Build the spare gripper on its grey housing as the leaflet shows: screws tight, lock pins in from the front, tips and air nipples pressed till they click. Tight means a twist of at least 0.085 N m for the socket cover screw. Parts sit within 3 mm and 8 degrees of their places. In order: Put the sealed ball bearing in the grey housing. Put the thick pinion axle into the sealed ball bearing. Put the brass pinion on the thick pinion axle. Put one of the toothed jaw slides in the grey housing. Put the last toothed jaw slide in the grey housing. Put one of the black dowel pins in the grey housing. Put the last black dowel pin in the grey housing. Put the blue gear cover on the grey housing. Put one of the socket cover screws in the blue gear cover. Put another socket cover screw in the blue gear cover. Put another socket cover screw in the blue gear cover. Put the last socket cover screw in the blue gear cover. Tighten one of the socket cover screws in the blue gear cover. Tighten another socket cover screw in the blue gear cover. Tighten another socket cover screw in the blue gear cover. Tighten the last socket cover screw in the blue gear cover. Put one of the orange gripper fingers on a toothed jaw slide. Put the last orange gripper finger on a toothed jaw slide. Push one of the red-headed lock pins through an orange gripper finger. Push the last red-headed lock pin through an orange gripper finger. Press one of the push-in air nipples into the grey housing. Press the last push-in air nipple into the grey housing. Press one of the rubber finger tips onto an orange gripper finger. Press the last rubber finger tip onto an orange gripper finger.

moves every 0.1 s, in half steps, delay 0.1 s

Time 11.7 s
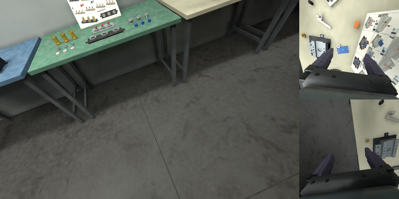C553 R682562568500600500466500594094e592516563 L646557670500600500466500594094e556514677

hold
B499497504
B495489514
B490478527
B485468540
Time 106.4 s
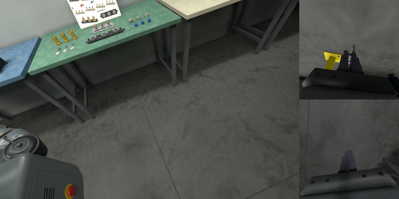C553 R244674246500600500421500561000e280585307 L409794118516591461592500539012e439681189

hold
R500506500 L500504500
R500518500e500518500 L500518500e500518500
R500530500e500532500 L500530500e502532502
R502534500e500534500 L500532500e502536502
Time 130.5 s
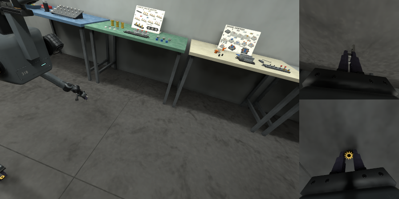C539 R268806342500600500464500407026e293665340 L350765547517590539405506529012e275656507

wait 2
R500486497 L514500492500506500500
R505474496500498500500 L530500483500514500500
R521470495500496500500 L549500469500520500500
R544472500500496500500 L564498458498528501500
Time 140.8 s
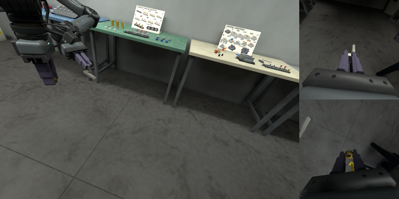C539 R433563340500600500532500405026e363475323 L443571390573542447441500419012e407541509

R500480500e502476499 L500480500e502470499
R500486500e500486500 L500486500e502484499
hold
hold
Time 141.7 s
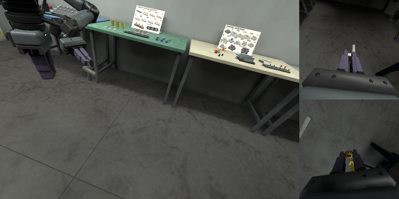C539 R433558340500600500532500405026e364470323 L443566390573542447441500419012e408535509

R502464499e501464502 L502462499e500460500
R500470500e503470500 L503470500e500468500
R500484500 L500484500e500482500
hold
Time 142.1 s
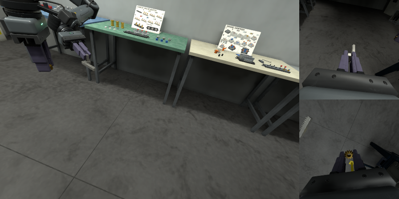C539 R433551340500600500532500405026e364463323 L443560390573542447441500419012e407528509

hold
hold
R500498500
hold
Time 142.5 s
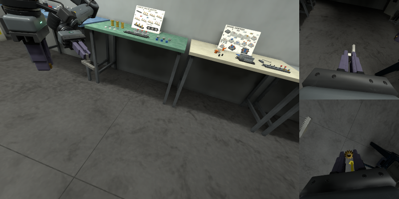C539 R433551340500600500532500405026e364462323 L443559390573542447441500419012e407528509

B502500500
B507500501
B512500503
B518500505
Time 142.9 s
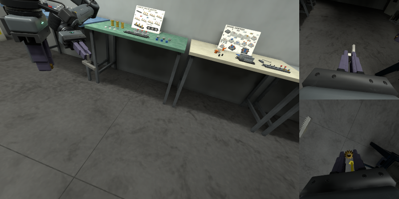C539 R434551340500600500532500405026e365462323 L445560390573542447441500419012e409528509

B524500506
B529500506
B534501508
B539501509
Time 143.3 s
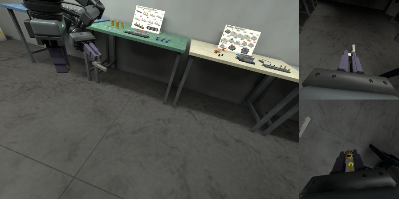C539 R448551341500600500534500406026e377462322 L457559390574542448443500418012e417528509

B544501510
B548500511
B551500512
B556501513
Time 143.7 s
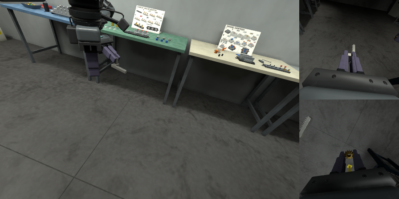C539 R471551342500600500537500407026e399462321 L478559391576542451445500416012e434527509

B559502514
B562501515
B565501516
B568501516
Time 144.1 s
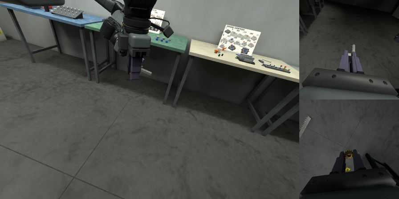C539 R501551345500600500541500409026e430462321 L507559395578542454449500414012e457527510

B570501516
B571502517
B572502517
B573501517
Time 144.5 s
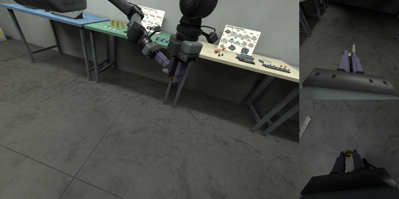C539 R537551349500600500545500411026e466462322 L540559400580542458454500411012e483528512

B574501517
B573502518
B572502518
B571501517
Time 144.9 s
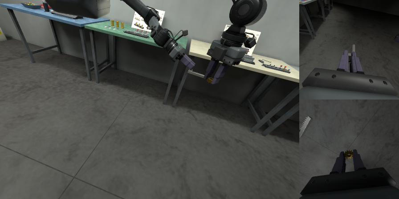C539 R574551357500600500550500413026e505462325 L574559407582542462458500409012e512528516

B570501516
B568501516
B566501516
B564501515
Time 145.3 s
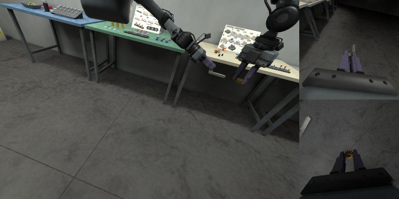C539 R608551365500600500554500416026e541462330 L606559415584542467463500407012e538528521

B561501514
B557501513
B553501512
B548501512
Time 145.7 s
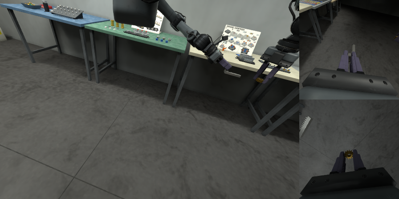C539 R638551374500600500558500418026e573462336 L633559424586542470467500406012e562528527

B544501511
B540501509
B535500508
B530500507
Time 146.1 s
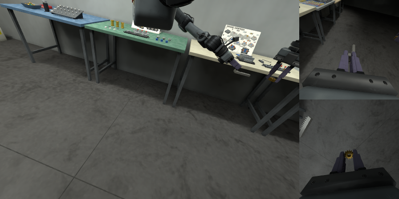C539 R658551381500600500560500420026e596462342 L652559431586542473470500405012e578528532

B525500506
B520500505
B514500504
B508500502
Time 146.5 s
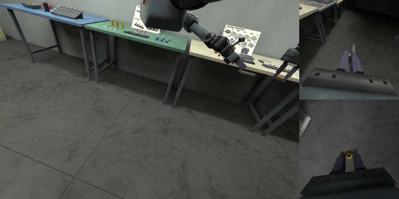C539 R670551385500600500562500421026e609462345 L663559435587542474472500404012e588528535

B504500501
B504499504
B509496510
B516492518
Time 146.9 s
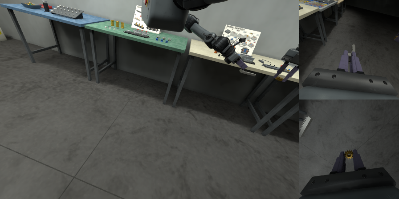C539 R672551386500600500563500422026e613462346 L664560436587542475473500404012e590528536

B523490526
B529487533
B535485538
B540483544
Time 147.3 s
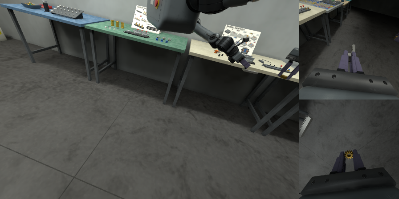C539 R688551397500600500569500428026e630462350 L676559446589542483481500402012e593528538

B545481550
B550479556
B554478560
B557477564
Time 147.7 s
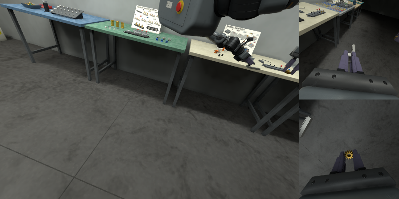C539 R715551419500600500580500439026e663462363 L696559465591542497497500400012e599528543

B560476567
B563475570
B565475572
B566474573
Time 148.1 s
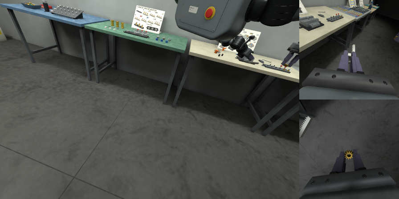C539 R745551455500600500590500457026e704462389 L716559496589542516518500402012e605528552

B567474574
B566474573
B565475572
B564475571
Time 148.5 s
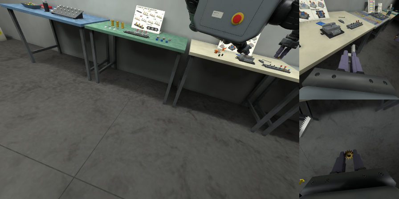C539 R768551500500600500598500479026e743462426 L731559534583542536539500408012e609528563

B562475569
B559476566
B556478562
B552479558
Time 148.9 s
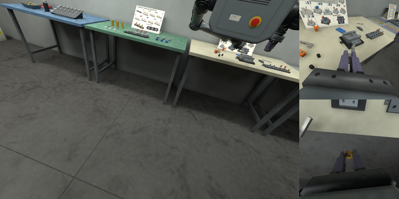C539 R780551545500600500600500499026e771462469 L736559570574542552557500418012e611528573

B547480553
B543482548
B537484542
B532486536
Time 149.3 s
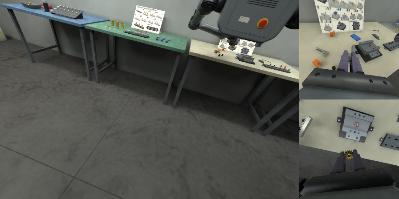C539 R782551580500600500599500515026e786462505 L735559598565542563570500428012e611528582

B526489529
B520491522
B513494515
B506497508
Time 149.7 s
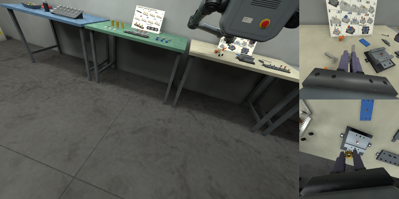C539 R781551598500600500597500523026e792462526 L733559613560542568575500434012e611528587

hold
hold
hold
hold
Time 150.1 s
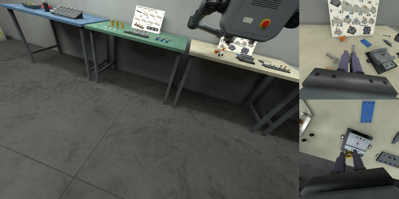C539 R780551599500600500597500524026e792462529 L732560614559542569576500435012e610528587

hold
hold
hold
R507510500
R516524498500502500500
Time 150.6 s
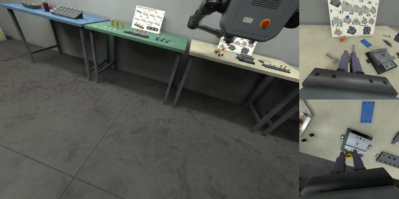C539 R780551600500600500597500524026e792462529 L732559614559542569576500435012e610528587

R524542495
R530556493500502500500
R532566494
R531568495499502498500
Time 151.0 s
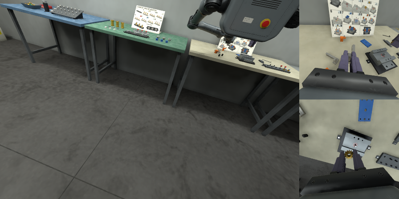C539 R785559599500600500597500523026e794467529 L732559614559542569576500435012e610528587

R526560495
R520548497502502499500
R513534498
R509520498
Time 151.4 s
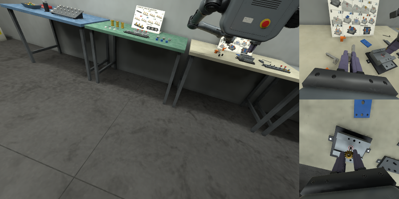C539 R791573598501600499598499522026e795474530 L732559614559542569576500435012e610528587

R504510502500500500500
R501504502
hold
hold
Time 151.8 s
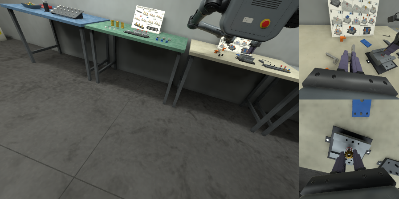C539 R792576598501600500598499521026e795476531 L732559614559542569576500435012e610528587

R502502499
R502506499500502500500
R500508497500508500500
R499508498500516500500
R500508500500522500500
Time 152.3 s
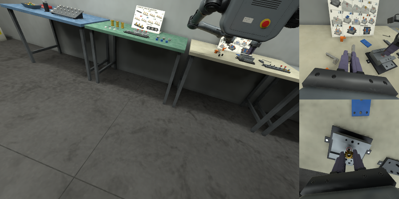C539 R792577597501600500598499519026e795476530 L732559614559542569576500435012e610528587

R500506500500524500500
R500504500500520500500
R500504500500516500500
R500504503500512500500
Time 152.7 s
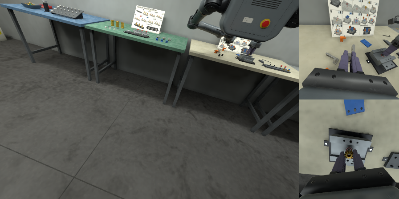C539 R792578597501600499600499502026e796478530 L732559614559542569576500435012e610528587

R500504503
hold
hold
hold
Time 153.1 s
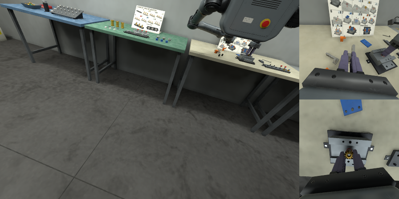C539 R792579597501600499600499497026e795479531 L732559614559542569576500435012e610528587

R502508499
R502518499
R502520499
R500518500
hold
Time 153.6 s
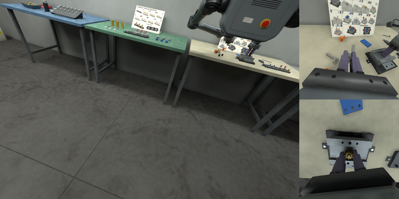C539 R792582597501600499600499497026e795480531 L732559614559542569576500435012e610528587

hold
hold
R500500500500502500510
R500500500500502500508
hold
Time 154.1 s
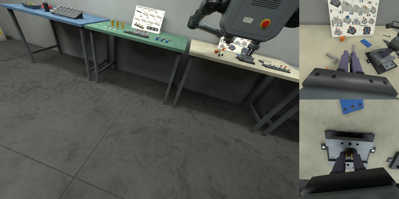C539 R792583597501600499600499497026e795481531 L732559614559542569576500435012e610528587

hold
hold
hold
R501496502
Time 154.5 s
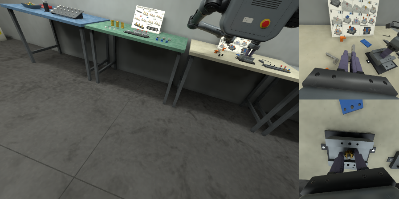C539 R792583597501600499600499496034e795481531 L732559614559542569576500435012e610528587

R501490502
R498488501
R500488500
R500492500
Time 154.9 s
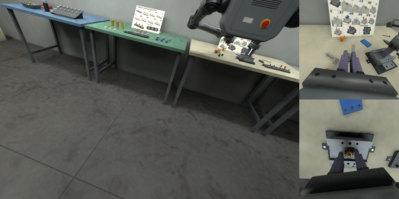C539 R792581597501600500600499496034e795480531 L732559614559542569576500435012e610528587

R500496500
hold
hold
L507512500
L517528500
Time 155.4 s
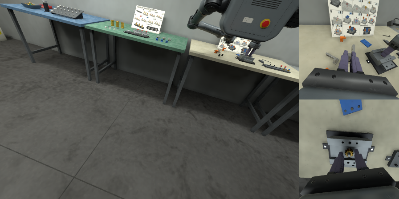C539 R792581597501600499600499496034e795480531 L732559614559542569576500435012e610528587

L529542499500502500500
L536550498500504500500
L536558498
L536558498500502500500
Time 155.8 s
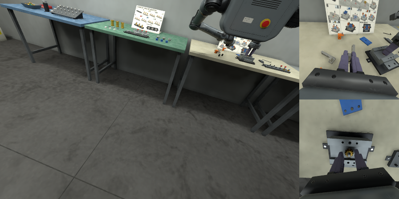C539 R792581597501600499600499496034e795480531 L738568614560543568575500434012e617529586

L528556497
L518552497499502498500
L507542500
L502530499
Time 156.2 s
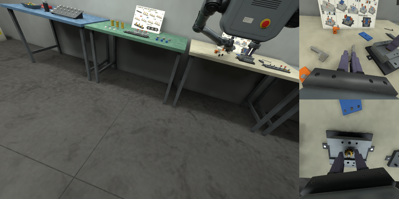C539 R792581597501600499600499496034e795480531 L744581613561543567574500433012e624532583

L500520500
L500514500
L500508500
L500506500
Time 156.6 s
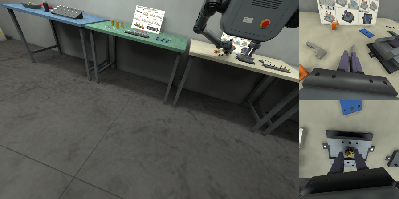C539 R792581597501600499600499496034e795480531 L744586613561542567574499433012e626533582

L500504500
L500504500
hold
hold
L500504500500500500517
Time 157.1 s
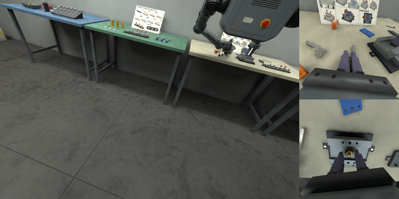C539 R792581597501600499600499496034e795480531 L744586613561542567574499433012e626534582

hold
hold
hold
hold
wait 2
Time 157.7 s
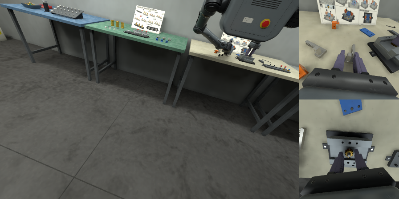C539 R792581597501600499600499496034e795480531 L744587613561542567574500433029e626534582

hold
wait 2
L498486494498500501500
L496468488
L492448486498500501500
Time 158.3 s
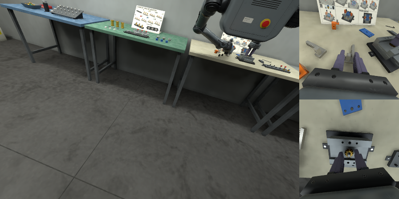C539 R792581597501600499600499496034e795480531 L744585612561543567574499433029e626533582

L485430486497498502500
L466418495497494502500
L444416509500490503500
L421434531502486503500e435490513
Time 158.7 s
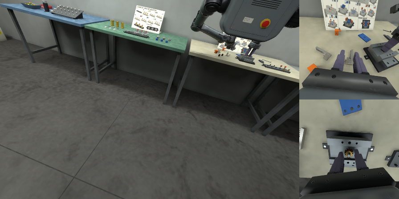C539 R793581597501600499600499496034e795480531 L739569611558545568576499435029e620530585

Re500492500 L407458549504482505500
L398478557503478508500
L397488559502476509500
L395496557502476509500
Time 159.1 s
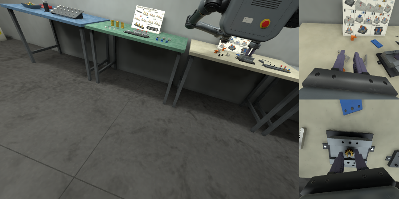C539 R792581597501600499600499496034e795479531 L718561621546546576584504446029e605528587

L393502554502476506500
L390502553502476506500
L389502549502476509500
L390502543502476509500
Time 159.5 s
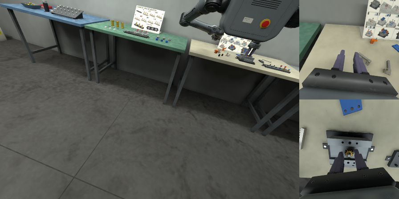C539 R792581597501600499600499496034e795479531 L694561632529547583592509462029e590525587

L389500542500474507500
L387500538500474507500
L385498532503474508500
L384496528503474508500
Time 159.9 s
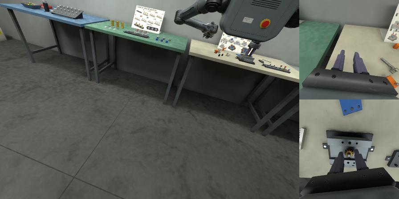C539 R792581597501600499600499496034e795479531 L669561641510548587597515480029e576523583

L383494526502476509500
L383494519500476507500
L381490513502474506500
L381488510503474508500
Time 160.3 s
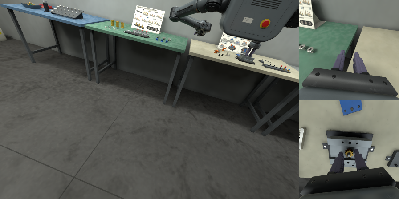C539 R792581597501600499600499496034e795479531 L643559646491546588598520499029e563519577

L383486506502474509500e452478468
L382484502502474509500
L382482495503474508500
L384478491503474508500
